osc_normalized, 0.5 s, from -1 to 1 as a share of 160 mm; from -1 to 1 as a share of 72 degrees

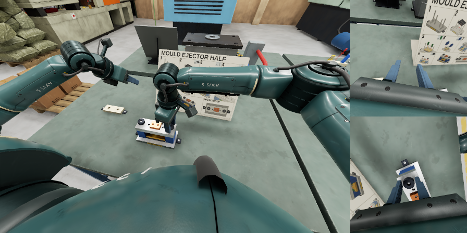R 374 96 966, 0 -1 -100, -98 20 0, 34. L 511 304 1058, 68 -19 -71, -27 -96 0, 42. Base. Head 13 48. Camera 106 17 1337, 65 15 -75, 22 -98 0

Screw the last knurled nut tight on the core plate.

[-0.003, -0.001, 0.000, 0.003, -0.006, -0.568, 0.69, 0.000, 0.000, 0.000, 0.000, 0.000, 0.000, 0.23, 0.000, 0.000, 0.000, 0.000, 0.000]
